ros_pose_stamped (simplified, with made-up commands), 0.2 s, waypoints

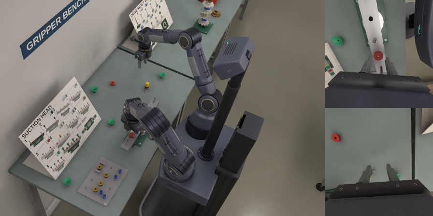R 531 -363 115, -1 -1 -100, -14 -99 1, 44. L 347 114 120, 0 0 -100, -96 27 0, 37. Base. Camera -67 1016 1571, 19 -60 -77, -90 -43 12
right_pose: {position: {x: 0.5310, y: -0.3631, z: 0.1146}, orientation: {x: 0.997, y: -0.073, z: -0.003, w: 0.003}}
right_gripper: {position: 0.0439}
left_pose: {position: {x: 0.3469, y: 0.1140, z: 0.1201}, orientation: {x: 0.604, y: -0.797, z: -0.002, w: 0.000}}
left_gripper: {position: 0.0375}
base: {forward: 0.0000, left: 0.0000, turn_left: 0.000}

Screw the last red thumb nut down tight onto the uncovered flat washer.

right_pose: {position: {x: 0.5927, y: -0.2890, z: 0.0897}, orientation: {x: 0.997, y: -0.081, z: 0.000, w: 0.003}}
left_pose: {position: {x: 0.3458, y: 0.1467, z: 0.1247}, orientation: {x: 0.716, y: -0.698, z: -0.003, w: 0.001}}
base: {forward: 0.0008, left: 0.0000, turn_left: 0.000}
